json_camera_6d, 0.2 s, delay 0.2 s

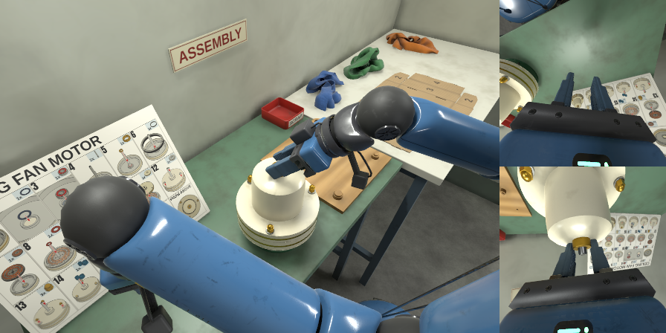R 56 -4 575, -61 32 72, -41 65 -64, 31. L -135 180 451, -1 60 80, -96 22 -17, 34. Base. Camera 618, -3 -71 -71
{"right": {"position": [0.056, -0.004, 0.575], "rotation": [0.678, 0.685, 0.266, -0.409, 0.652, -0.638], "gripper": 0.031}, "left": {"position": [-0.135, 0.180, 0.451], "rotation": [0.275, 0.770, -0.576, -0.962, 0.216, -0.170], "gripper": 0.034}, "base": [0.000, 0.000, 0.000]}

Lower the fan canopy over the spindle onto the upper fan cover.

{"right": {"position": [0.057, -0.002, 0.576], "rotation": [0.679, 0.684, 0.265, -0.409, 0.653, -0.638], "gripper": 0.044}, "left": {"position": [-0.135, 0.180, 0.451], "rotation": [0.275, 0.770, -0.576, -0.962, 0.216, -0.170], "gripper": 0.034}, "base": [0.000, 0.000, 0.000]}
